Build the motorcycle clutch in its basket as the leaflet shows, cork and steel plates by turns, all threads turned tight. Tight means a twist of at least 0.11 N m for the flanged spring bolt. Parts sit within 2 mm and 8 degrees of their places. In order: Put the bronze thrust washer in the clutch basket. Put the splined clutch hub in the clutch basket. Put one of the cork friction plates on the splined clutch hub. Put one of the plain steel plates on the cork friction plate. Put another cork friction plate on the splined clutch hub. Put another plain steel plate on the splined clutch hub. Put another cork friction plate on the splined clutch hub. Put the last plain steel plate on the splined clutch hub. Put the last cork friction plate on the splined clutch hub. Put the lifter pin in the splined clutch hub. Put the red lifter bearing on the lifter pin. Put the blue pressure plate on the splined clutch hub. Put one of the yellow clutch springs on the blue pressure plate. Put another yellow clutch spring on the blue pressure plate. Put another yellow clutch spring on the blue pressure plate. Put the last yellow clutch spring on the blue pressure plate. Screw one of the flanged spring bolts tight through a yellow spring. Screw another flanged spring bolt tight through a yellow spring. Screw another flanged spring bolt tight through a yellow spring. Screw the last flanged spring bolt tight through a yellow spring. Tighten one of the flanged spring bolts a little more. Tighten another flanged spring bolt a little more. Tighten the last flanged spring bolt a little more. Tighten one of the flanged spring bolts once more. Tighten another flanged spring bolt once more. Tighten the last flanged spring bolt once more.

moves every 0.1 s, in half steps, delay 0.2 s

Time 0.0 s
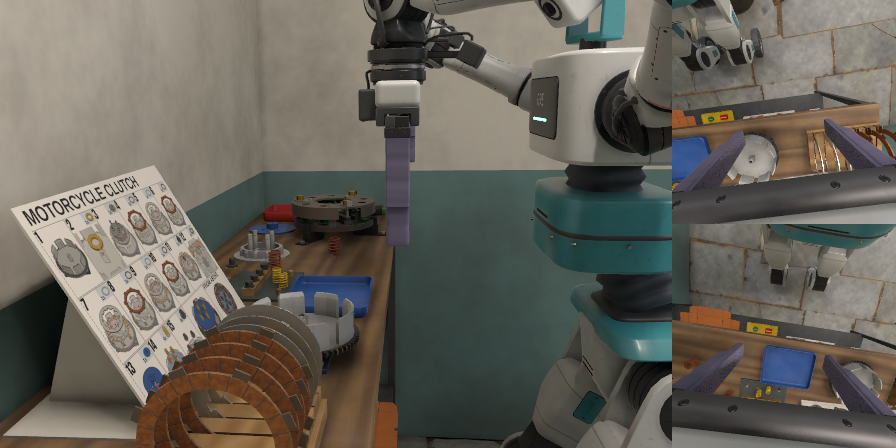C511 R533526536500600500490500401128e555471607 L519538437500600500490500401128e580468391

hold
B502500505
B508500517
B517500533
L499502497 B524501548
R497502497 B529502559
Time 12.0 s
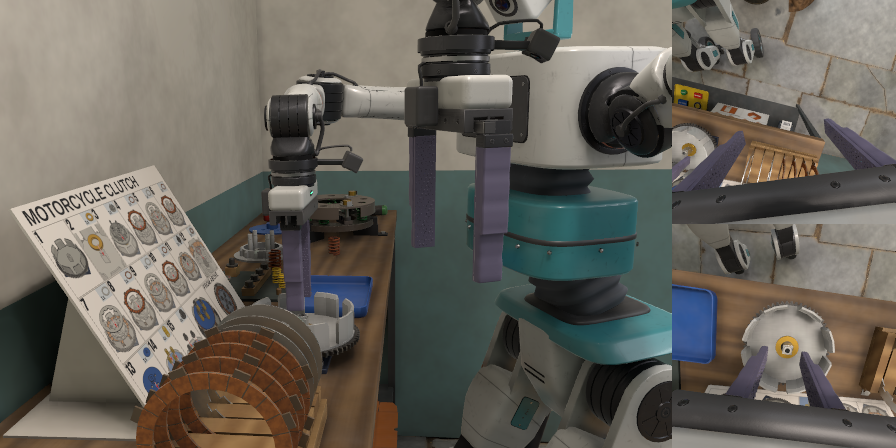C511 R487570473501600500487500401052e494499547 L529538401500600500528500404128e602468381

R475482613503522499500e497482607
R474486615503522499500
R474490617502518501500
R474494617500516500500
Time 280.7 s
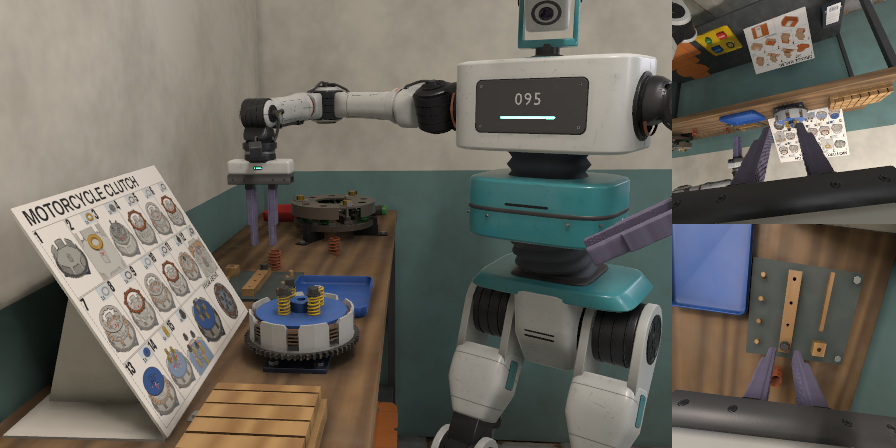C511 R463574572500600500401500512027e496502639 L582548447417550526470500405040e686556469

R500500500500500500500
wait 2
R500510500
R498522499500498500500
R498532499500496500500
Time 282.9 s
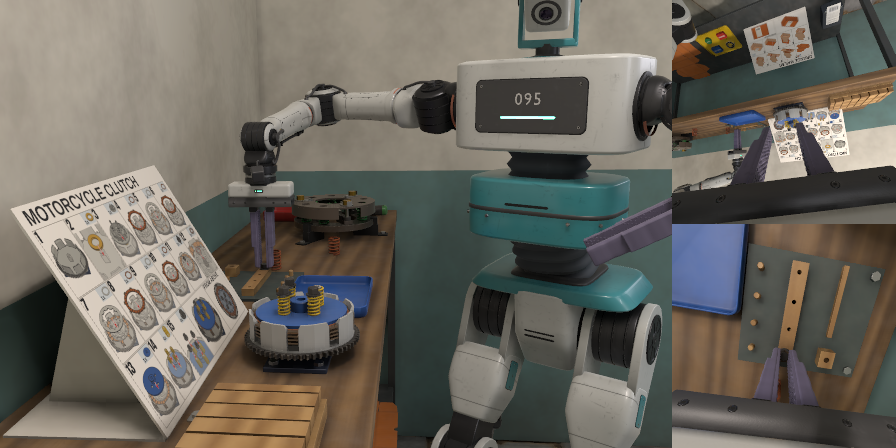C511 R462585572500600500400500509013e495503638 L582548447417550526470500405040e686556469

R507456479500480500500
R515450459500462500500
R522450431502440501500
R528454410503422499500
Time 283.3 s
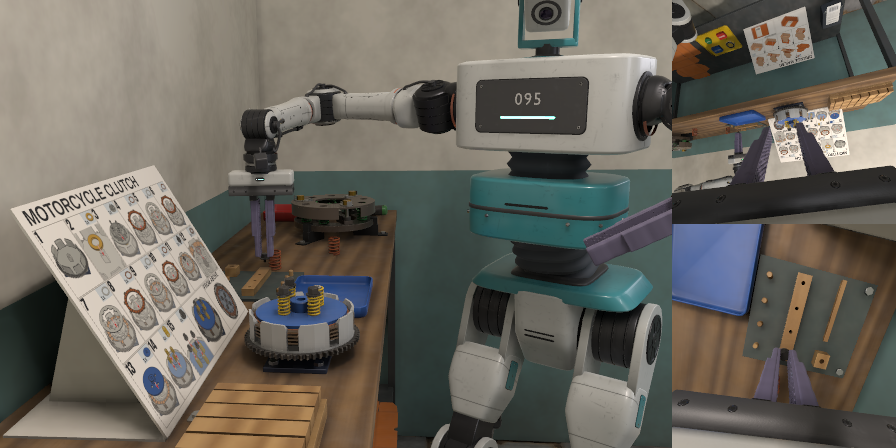C511 R463577568500600500400500498013e494503638 L582548447417550526470500405040e686556469

R533458399501422498500
R535462393500430500500e456514408
R536466392500438500500e461510400
R533470394500444500500
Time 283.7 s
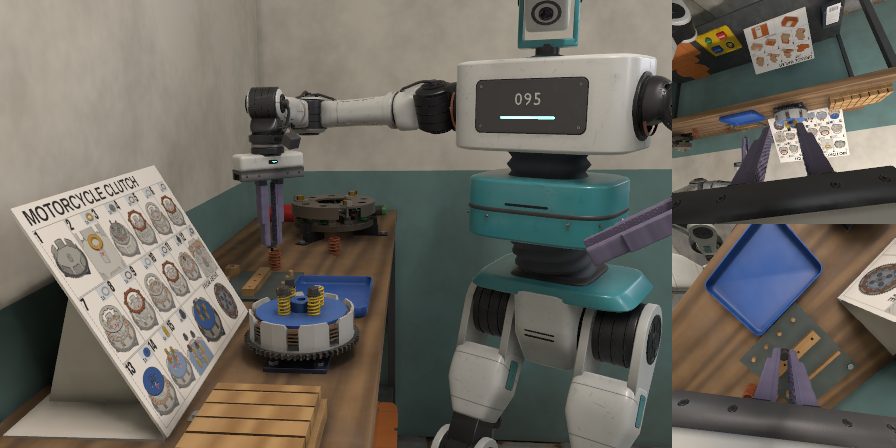C511 R470567548500600500416500446013e486508624 L582548447417550526470500405040e686556469

R531476403498446499500
R529476413498444499500
R529476413498446499500
R529478408500448500500e498480410
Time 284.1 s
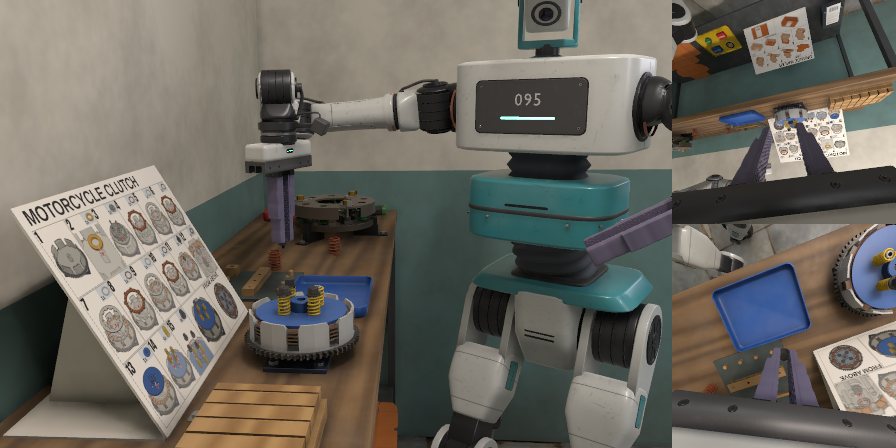C511 R477560525500600501448501415013e478510601 L582548447417550526470500405040e686556469

R532478401500446500500e505470405
R535476393497440501500e513464399 Le500498500
R535480389497432501500e523464397 Le502498501
R534484391498426499500e532474401
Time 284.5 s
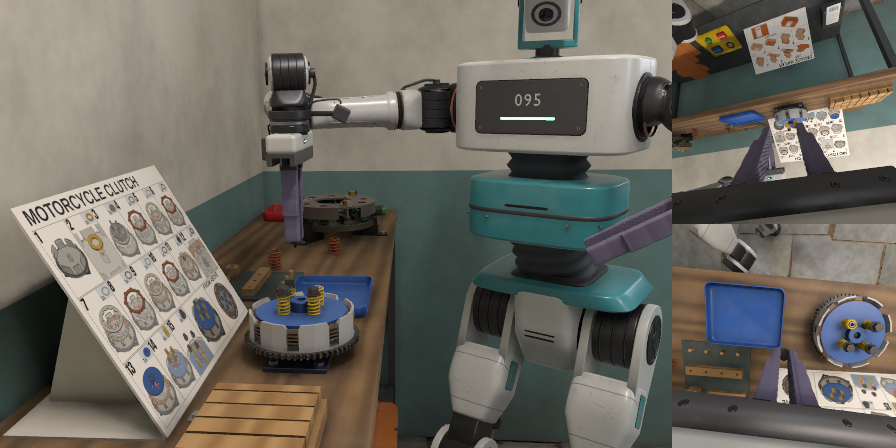C511 R484555504501600501488501401013e478506579 L582548447417550526470500405040e686556469

R531494404498426499500 Le500500500
R526504422497430501500
R518520447497448501500
R509534467498468499500
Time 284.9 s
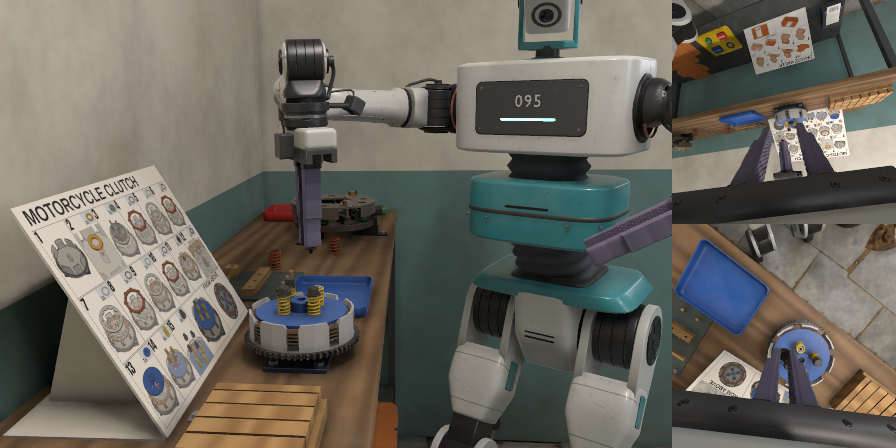C511 R491552481500600501543501410013e485500556 L582548447417550526470500405040e686556468

R502534484498484499500
R502530496
R499516502
R499504502
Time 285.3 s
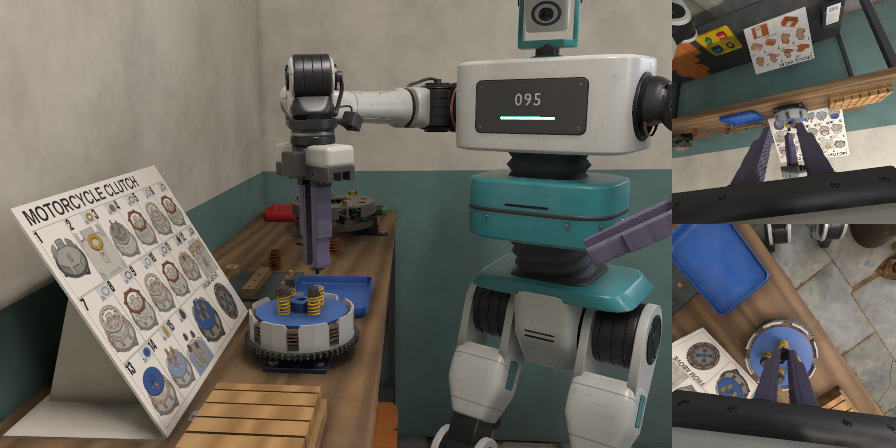C511 R493558475500600500561500421013e489502549 L582548447417550526470500405040e686556469

hold
hold
R502508501
R502516501
R500518500
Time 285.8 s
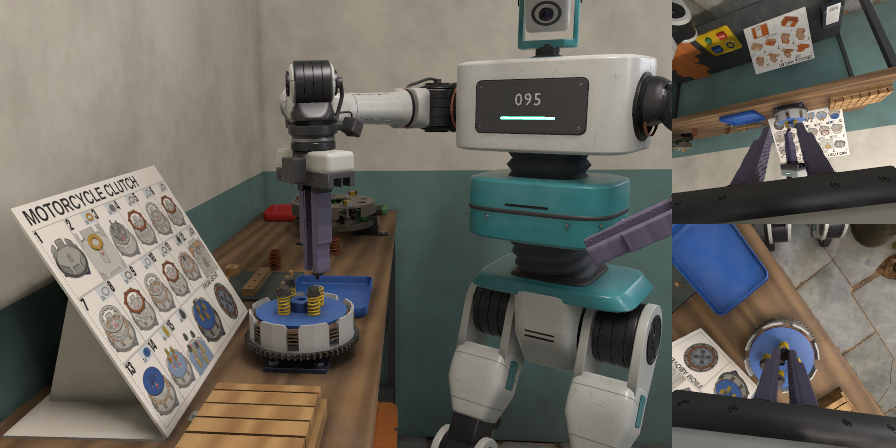C511 R493560475500600500561500421013e488503550 L582548447417550526470500405040e686556469

R498514499
R500508500
hold
hold
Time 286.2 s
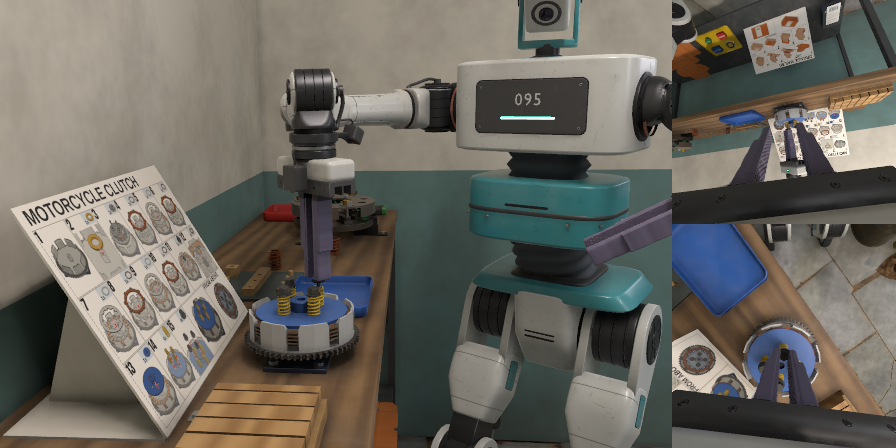C511 R494563475500600500561500421013e488505550 L582548447417550526470500405040e686556469

R498502499
R498498499
R498502499
R500506500
R499506502
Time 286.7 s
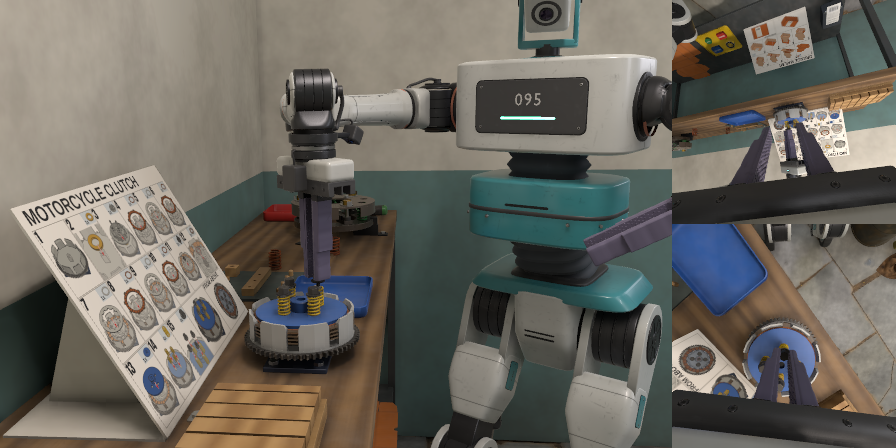C511 R493563475501600500561500421013e488505550 L582548447417550526470500405040e686556469

hold
hold
R500502500500548500500
R500502500502596501500
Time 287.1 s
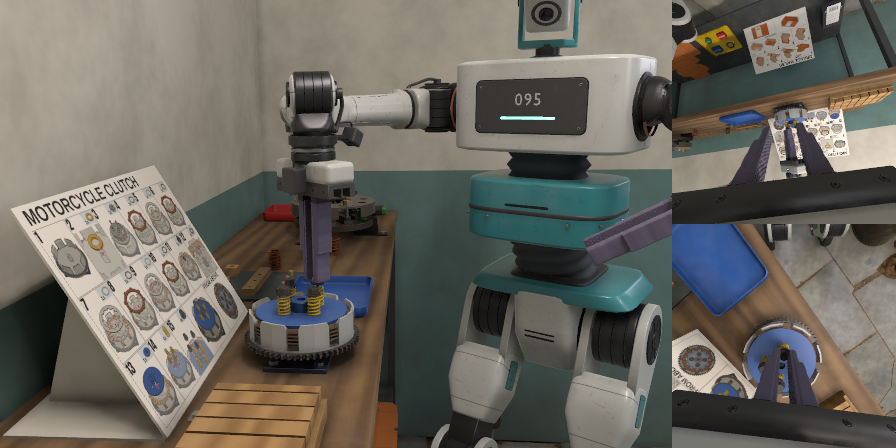C511 R493564475500600500561500421013e488505550 L582548447417550526470500405040e686556469

R500502500502610501500
R502502501499610502500
R500502500499610502500
R501502498500612500500
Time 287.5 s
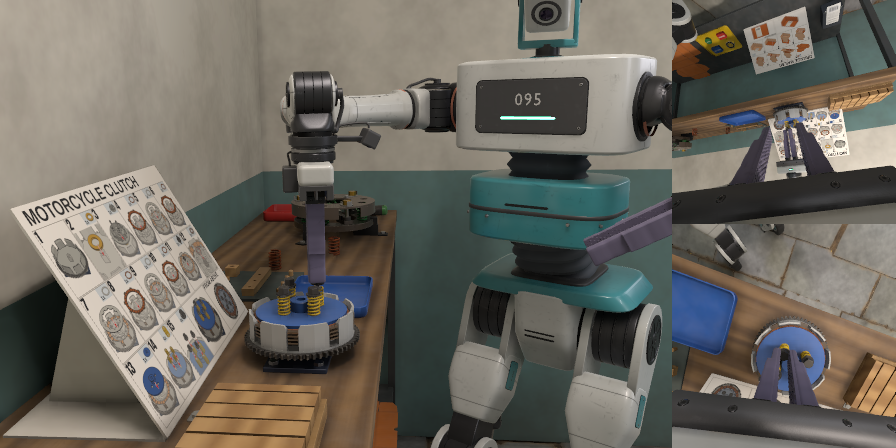C511 R493564475500600501498501400013e488505549 L582548447417550526470500405040e686556469

R501502498500612500500
R501502498500610500500
R501502498500610500500
R501502498499612502500
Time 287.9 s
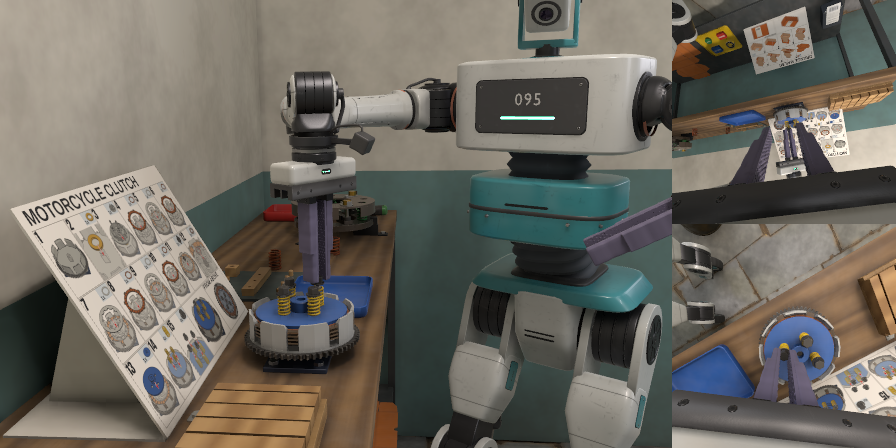C511 R493564476500600501430500428013e488506549 L582548447417550526470500405040e686556469

R501502498499612502500
R501502498497612501500
R499502497497612501500
R499502497500610500500
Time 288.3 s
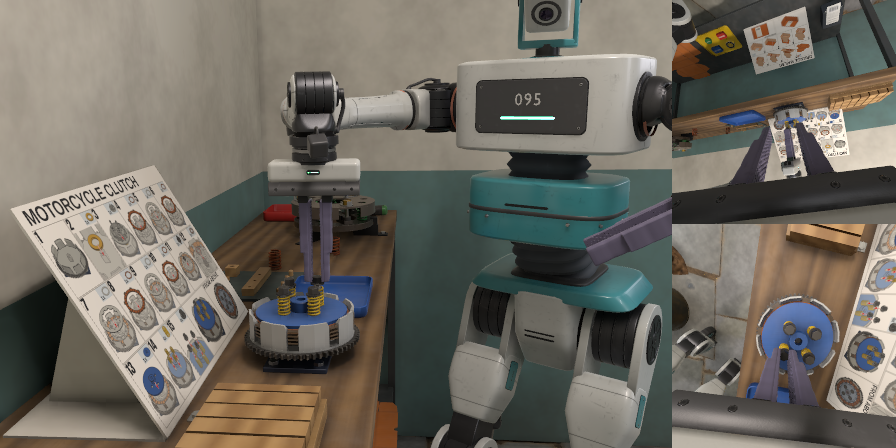C511 R493564476500600501401500516013e488506549 L582548447417550526470500405040e686556469

R499502497500610500500
R499502497499612502500
R498502499499612502500
R498502499499612502500e502512496
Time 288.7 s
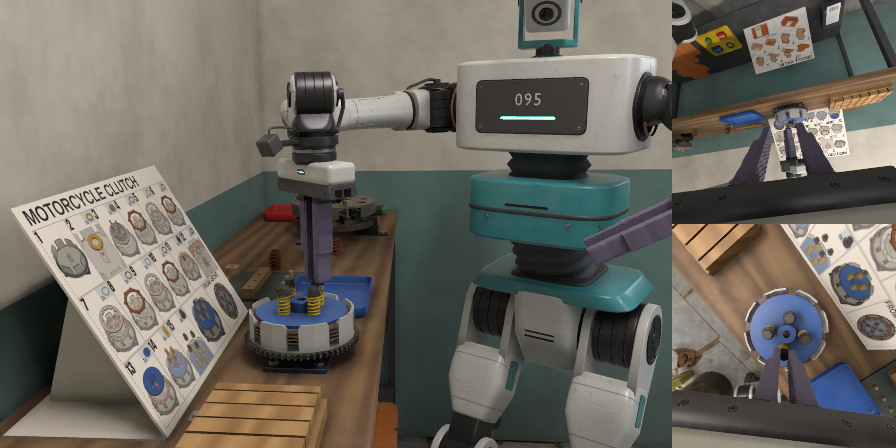C511 R494564476500600501447500585013e488507549 L582548447417550526470500405040e686556469

R498502499500612500500
R498502499500610500500
R498502499499610502500
R498502499499606502500
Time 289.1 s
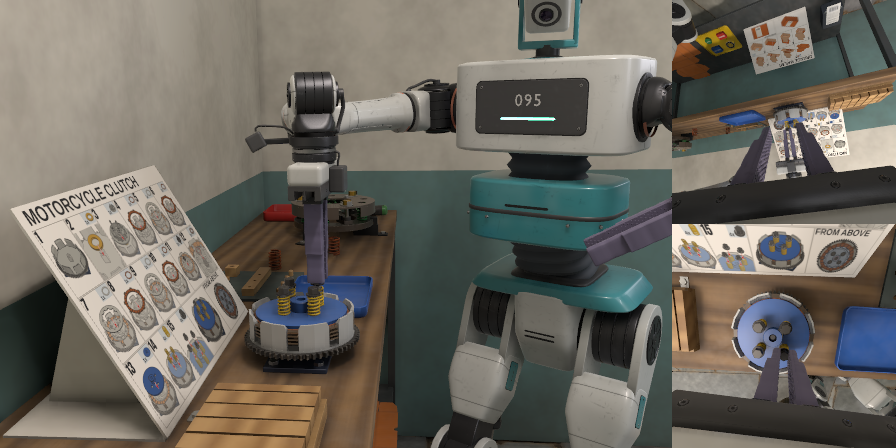C511 R494564475500600500530500595013e489509549 L582548447417550526470500405040e686556469

R498502499500576500500
R498502499500546500500
R500502500500532500500
R499502502500528500500
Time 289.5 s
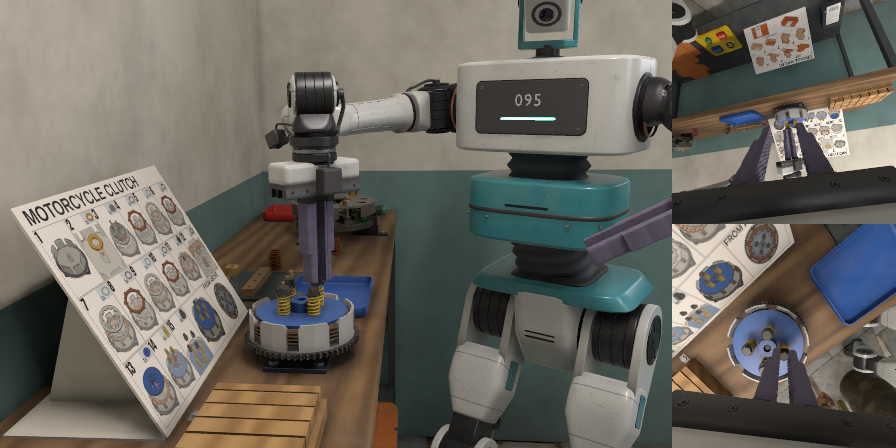C511 R494564475500600500582500557013e489510549 L582548447417550526470500405040e686556469

R499502502500528500500
R500502500500528500500
R501502498500526500500e507524494
R500502500500524500511e515554489
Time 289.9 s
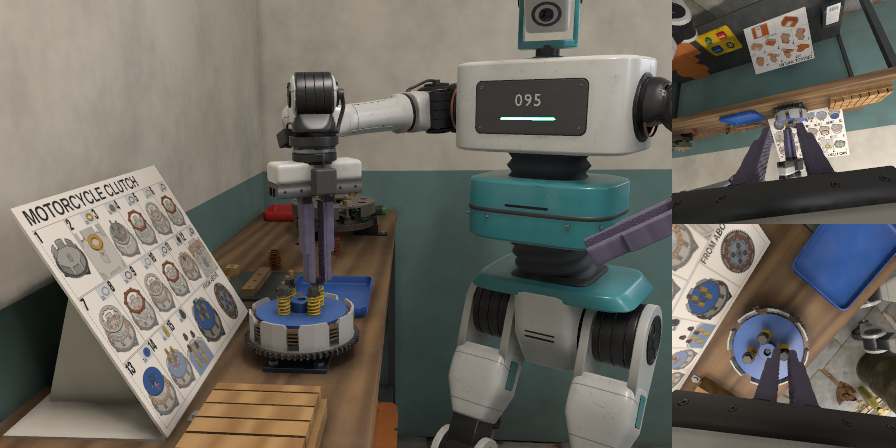C511 R493564475500600500593500536013e489510549 L582548447417550526470500405040e686556469

R500502500500514500500
hold
hold
hold
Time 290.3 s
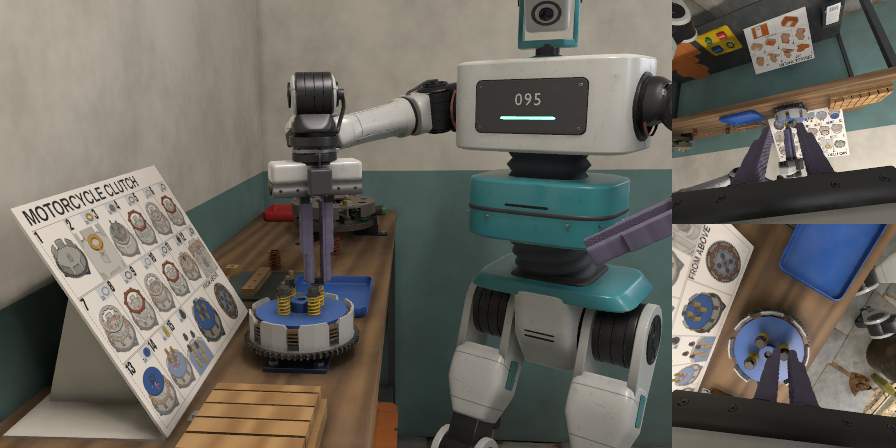C511 R493564475500600500597500523019e491517547 L582548447417550526470500405040e686556469

hold
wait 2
R500498500500452500500
R500496500500402500500
R500496500500388500500e492478508
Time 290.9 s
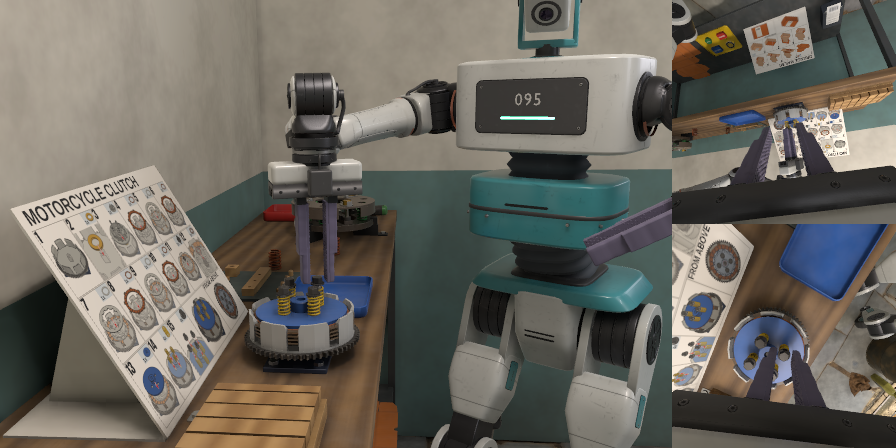C511 R493564475500600500596500528024e491517547 L582548447417550526470500405040e686556469

R499498502500388500500
R498498499500386500500
R500500500501386498500
R500500500501388498500
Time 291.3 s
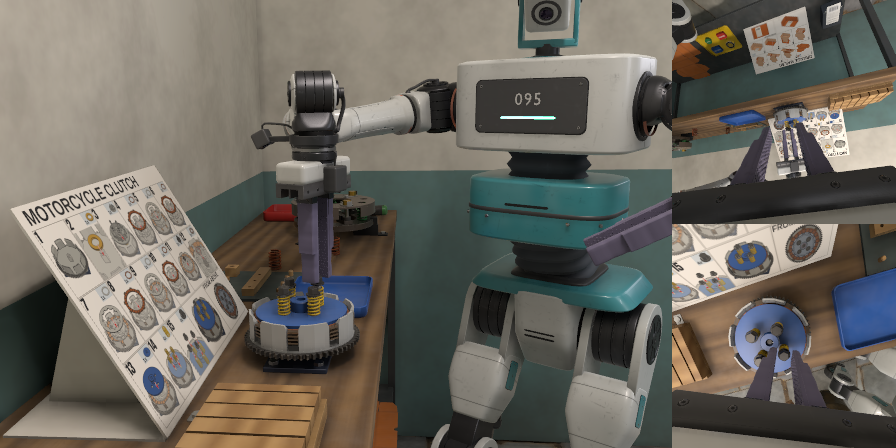C511 R493564475500600500542500591024e490513548 L582548447417550526470500405040e686556469

R500500500500388500500
R500500500500386500500
R500500500500386500500
R500500500498386499500
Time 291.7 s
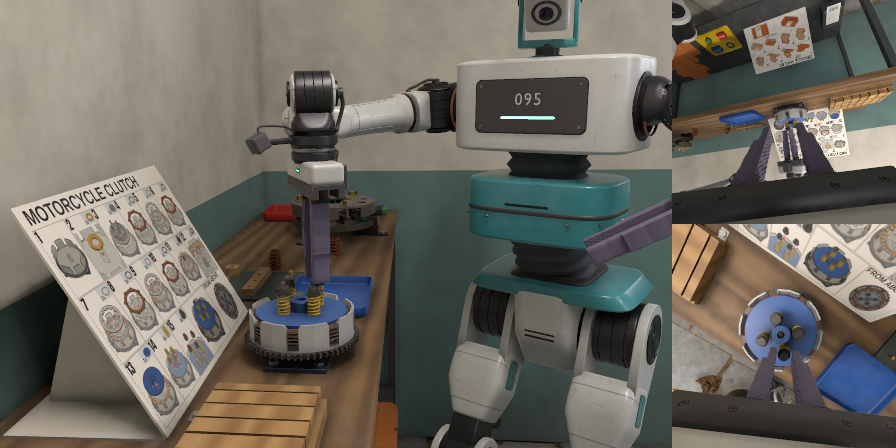C511 R493564475500600501457499590024e489511548 L582548447417550526470500405040e686556469

R500498500498386499500
R500498500500388500500
R500500500500388500500
R500500500501386498500
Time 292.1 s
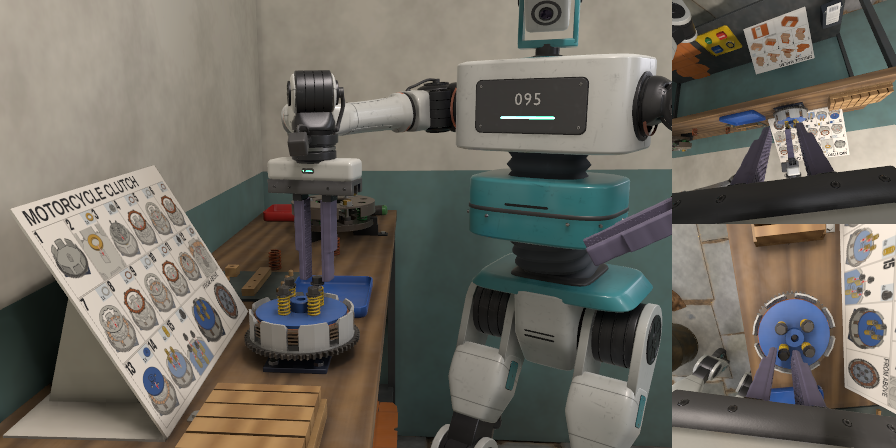C511 R493563475500600500403500525024e489510549 L582548447417550526470500405040e686556469

R500500500500386500500
R500500500500386500500
R500498500500388500500
R500498500500388500500
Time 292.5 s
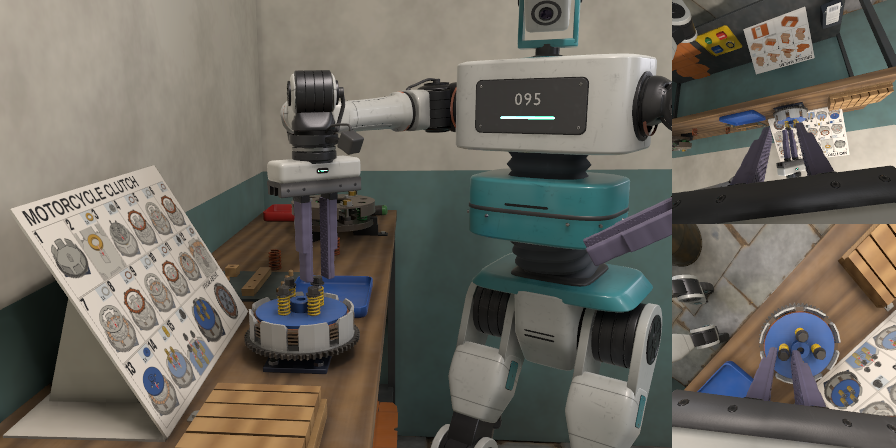C511 R493564475500600500419500442024e489508549 L582548447417550526470500405040e686556469

R500500500500386500500
R500502500500386500500
R500502500500388500500
R500502500502386501500
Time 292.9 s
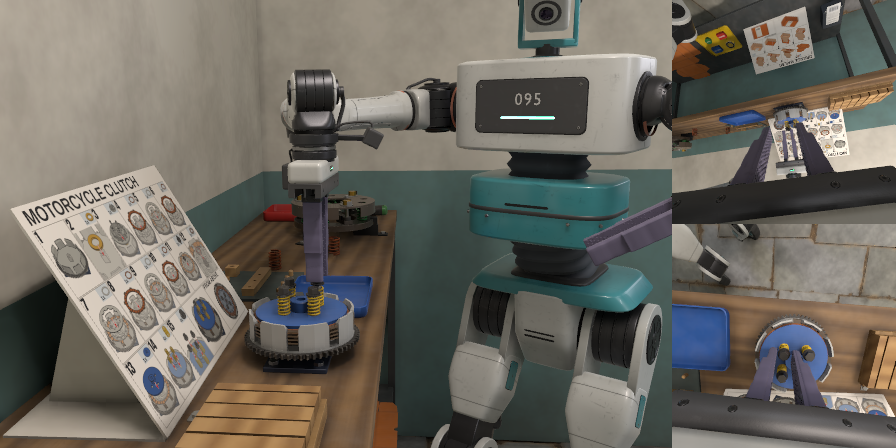C511 R493563475500600500492500400024e488507550 L582548447417550526470500405040e686556469

R500502500502394501476
R501500498501436498500
R500500500501478498500
hold
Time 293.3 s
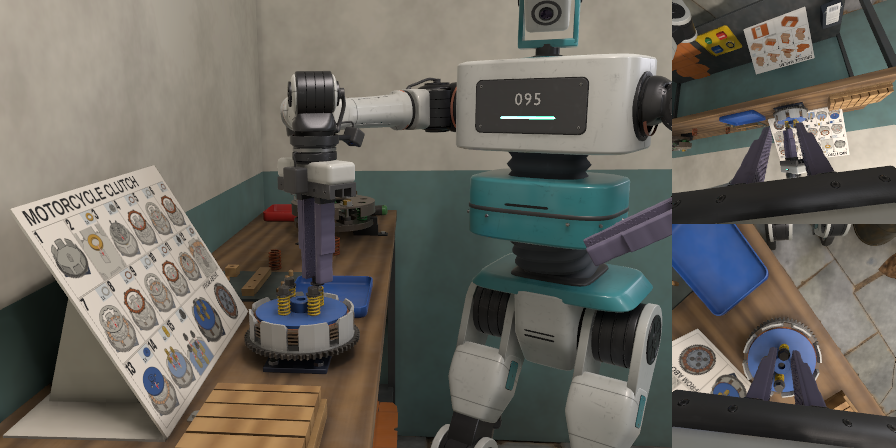C511 R493564475500600500566500425024e488506550 L582548447417550526470500405040e686556469

hold
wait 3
R500500500499548502500
R500500500499598502500
R500500500500612500500
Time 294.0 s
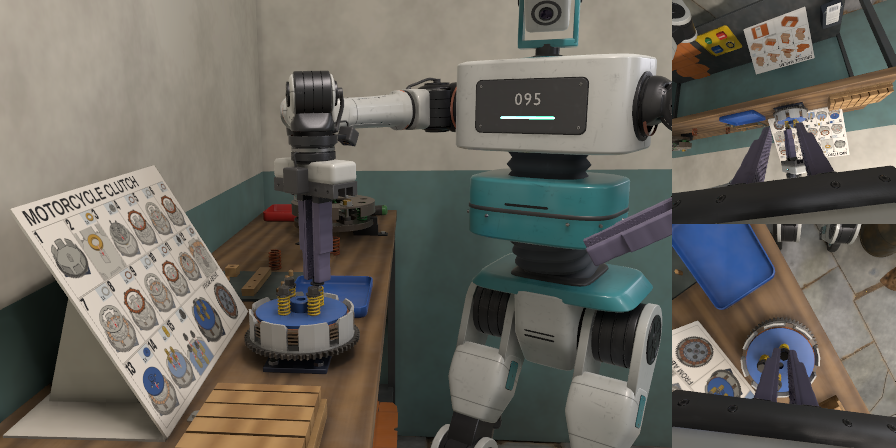C511 R493564475500600500569500427013e488506549 L582548447417550526470500405040e686556469

R500500500500612500500
R500500500500614500500
R500500500500614500500
R501500498500614500500
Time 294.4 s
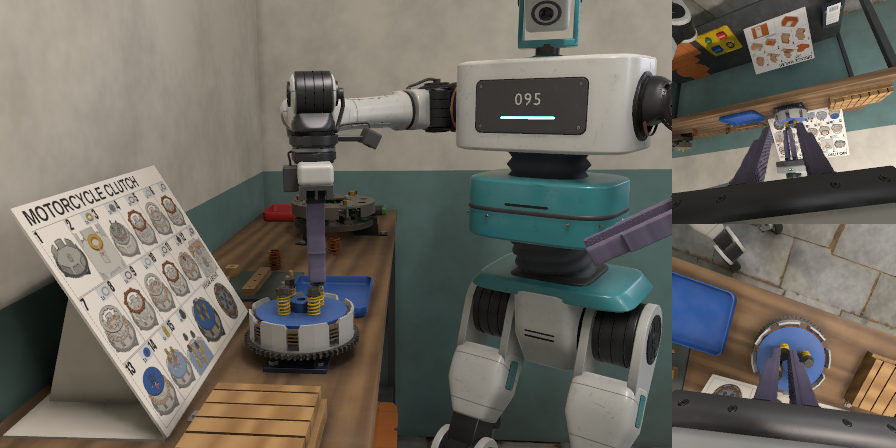C511 R493564475500600500507500400013e488507549 L582548447417550526470500405040e686556469

R501500498500614500500
R501500498499614502500e502510496
R501500498499614502500
R501500498500614500500
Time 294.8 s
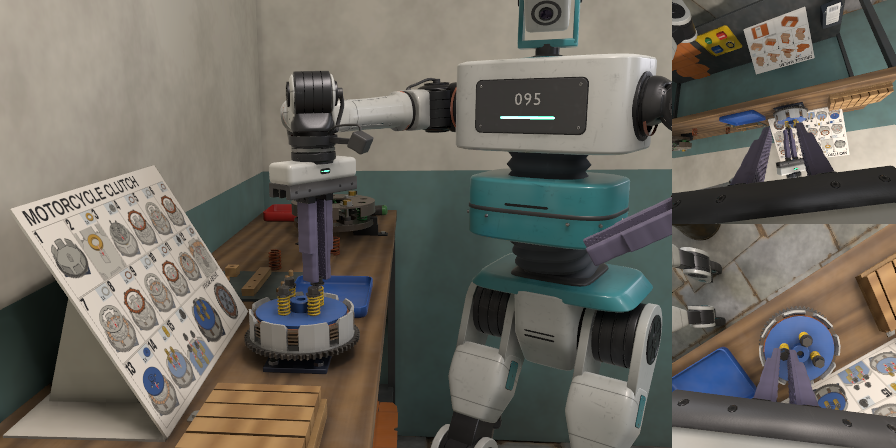C511 R493564476500600501421501439013e489508549 L582548447417550526470500405040e686556469

R501500498500612500500
R501500498499612502500
R499500497499614502500
R498500499499614502500
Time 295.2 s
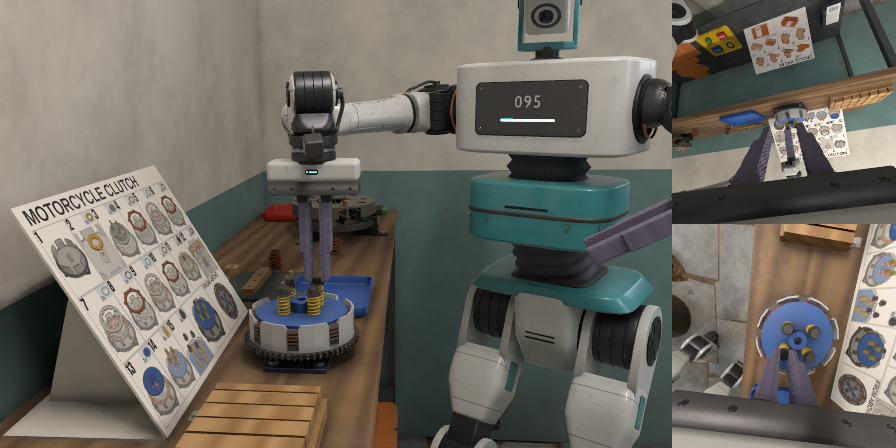C511 R493564476500600501402500522013e489510549 L582548447417550526470500405040e686557468

R498502499499614502500
R498502499499614502500
R498500499500614500500
R498500499500614500500
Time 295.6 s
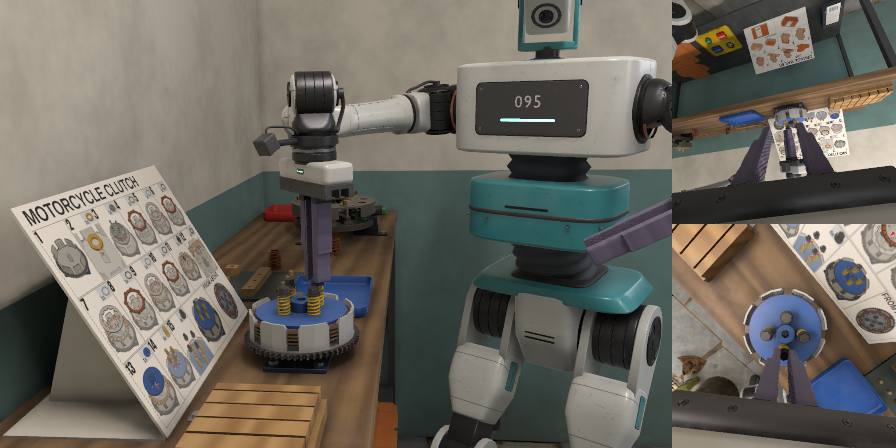C511 R494564475500600500454500589013e489511549 L582548447417550526470500405040e686557468

R498502499499614502500
R498502499499614502500
R498502499500608500500e500496500
R500502500500582500500
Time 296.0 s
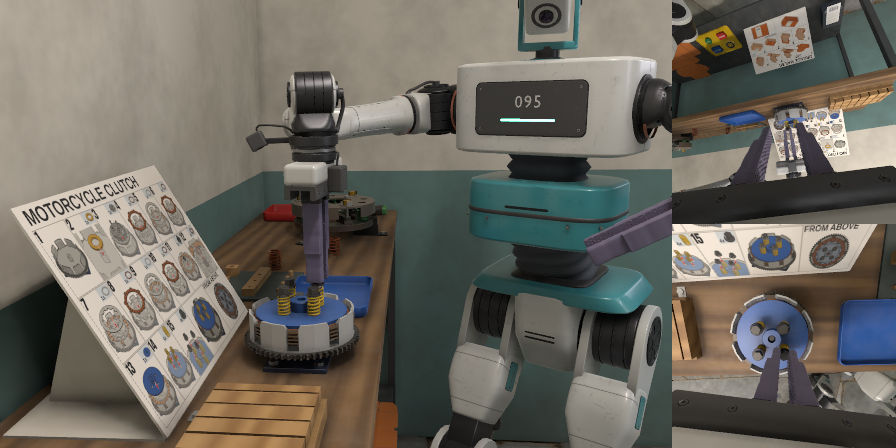C511 R494564475500600500539500592013e489512549 L582548447417550526470500405040e686557468

R500502500500556500500
R500500500500546500500
R500500500500544500500
R500500500500540500511e510534491
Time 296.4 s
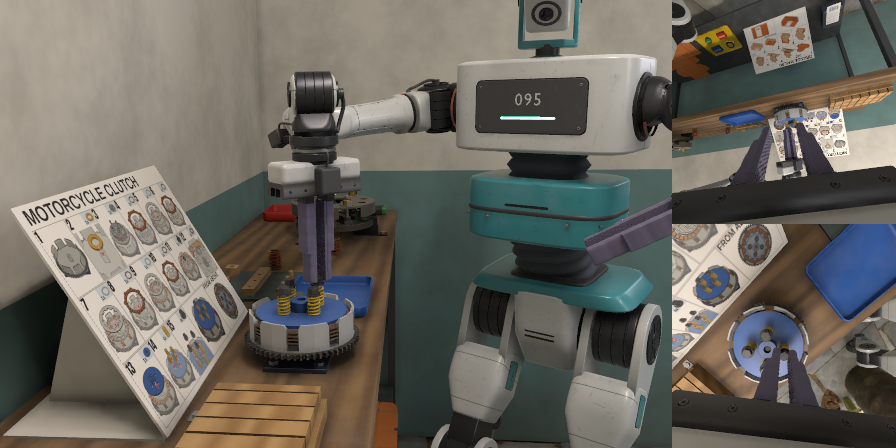C511 R493564475500600500586500550013e489512549 L582548447417550526470500405040e686556469

R500500500500528500500e516548487
R500500500500512500500
hold
hold
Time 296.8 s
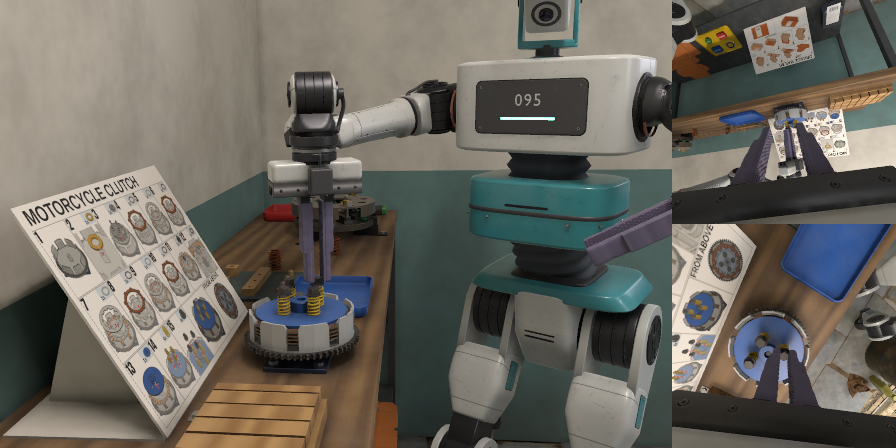C511 R493564475500600500597500524013e491518547 L582548447417550526470500405040e686556469

R500502500
hold
hold
R500498500500452500500
R500496500500404500500e491474507
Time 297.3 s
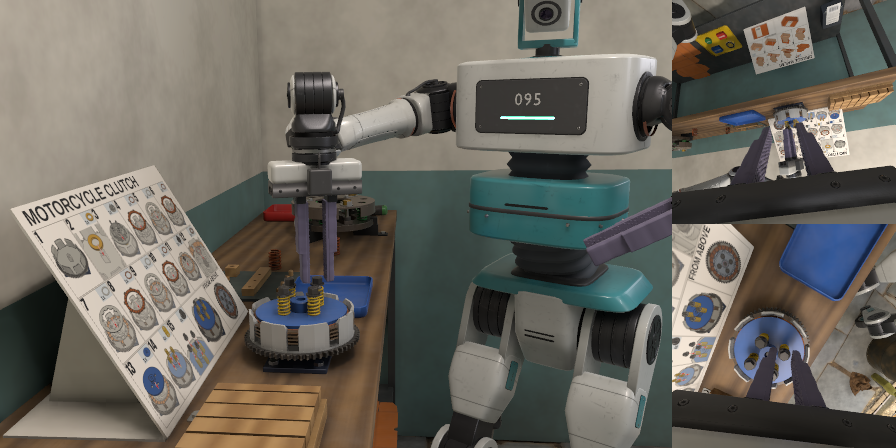C511 R493564475500600500597500523024e491518547 L582548447417550526470500405040e686556469

R500496500500388500500e486454507
R500498500500386500500
R500498500501386498500
R500500500501388498500
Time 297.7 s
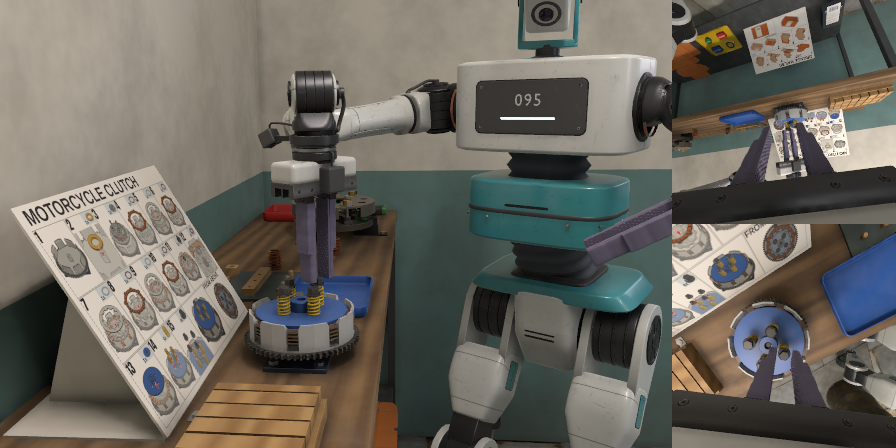C511 R493564475499600500561500580024e490513548 L582548447417550526470500405040e686556469

R500500500500388500500
R500500500500386500500
R500500500500386500500
R500500500498386499500
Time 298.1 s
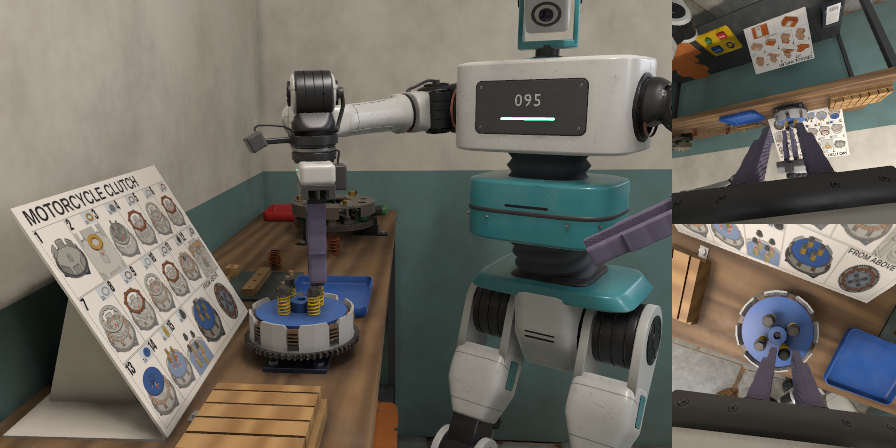C511 R493564475500600501478499598024e489510549 L582548447417550526470500405040e686556469

R500500500498386499500
R500500500500388500500
R500500500500388500500
R500500500500386500500
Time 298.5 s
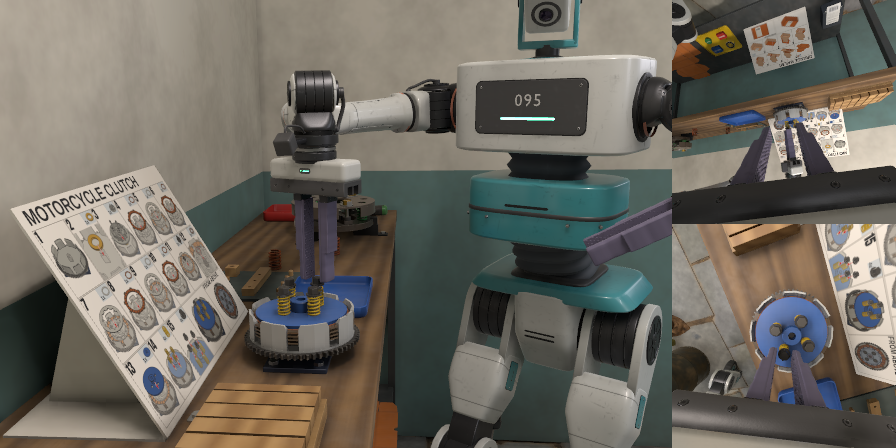C511 R493564475500600500411500546024e489509549 L582548447417550526470500405040e686556469

R500500500500386500500
R500500500501388498500
R500500500501388498500
R500500500500386500500
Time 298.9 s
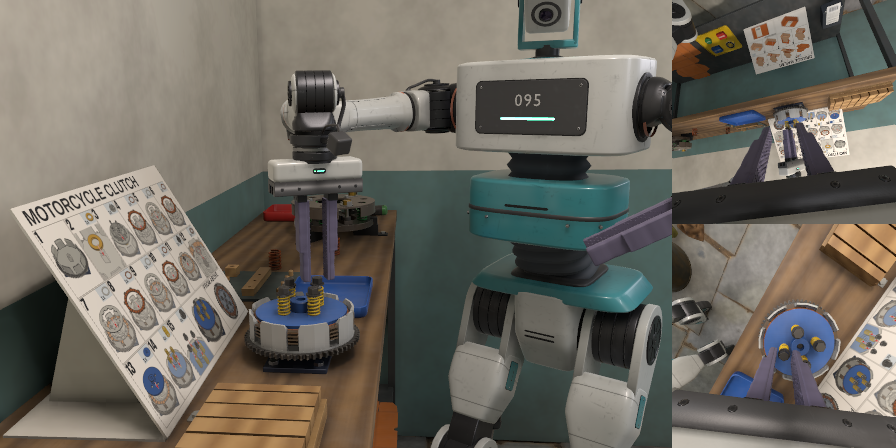C511 R493564475500600500408500461024e488508549 L582548447417550526470500405040e686556469

R500500500500386500500
R500500500500386500500
R500500500500386500500
R500502500500388500500
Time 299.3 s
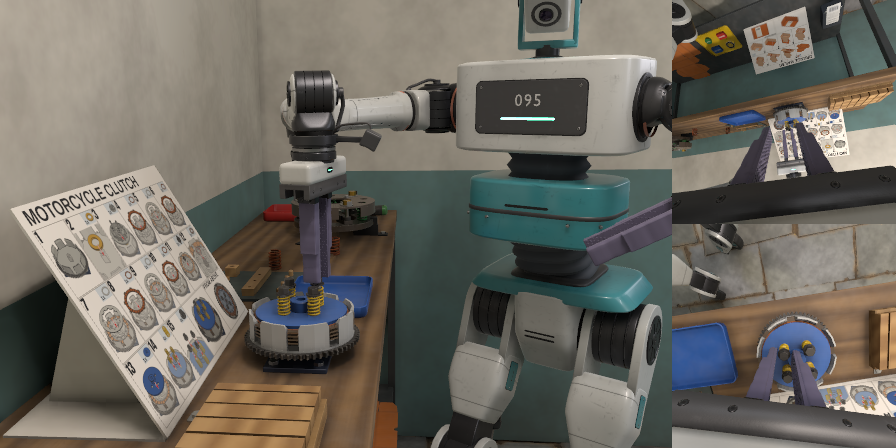C511 R493564475500600500460500408024e488507549 L582548447417550526470500405040e686556469

R500502500500388500500
R500502500500394500476
R500500500500434500500
hold
